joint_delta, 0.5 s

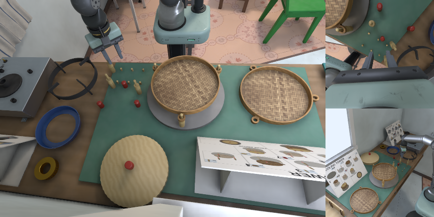R joints 22 16 1 96 0 68 -58, 497 -170 175, 0 1 -100, 61 -80 0, 36. Torso joints 485. Camera 954 124 668, -45 -15 -88, -11 99 -11

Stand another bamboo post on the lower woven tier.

R576486455577510437432500
